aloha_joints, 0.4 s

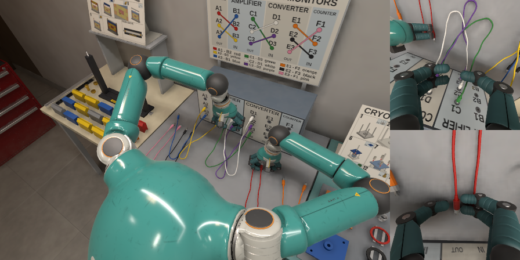R joints 94 65 -69 118 85 -78 -34, 445 -126 6, 0 14 -99, -33 94 14, 18, tips 0 -19 130, 12 17 130, -12 17 131. L joints 130 57 -80 116 100 -80 14, 450 31 172, 16 -12 -98, -26 95 -16, 18, tips 0 18 129, 12 -17 131, -12 -17 131. Torso joints 375. Base. Camera -114 -258 868, 52 43 -74, 55 -83 -10
[2.271, 0.990, -1.388, 2.021, 1.748, -1.389, 0.242, 0.14, 0.000, 0.018, 0.129, 0.012, -0.017, 0.131, -0.012, -0.017, 0.131, 1.646, 1.132, -1.207, 2.067, 1.486, -1.356, -0.598, 0.15, 0.000, -0.019, 0.130, 0.012, 0.017, 0.130, -0.012, 0.017, 0.131, 0.375, 0.000, 0.000, 0.000]

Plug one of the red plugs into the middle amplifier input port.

[2.271, 0.990, -1.388, 2.021, 1.748, -1.389, 0.241, 0.14, 0.000, 0.018, 0.130, 0.012, -0.016, 0.131, -0.012, -0.017, 0.131, 1.633, 1.158, -1.211, 2.086, 1.444, -1.347, -0.577, 0.15, 0.000, -0.018, 0.130, 0.012, 0.018, 0.131, -0.012, 0.016, 0.130, 0.375, 0.000, 0.000, 0.000]
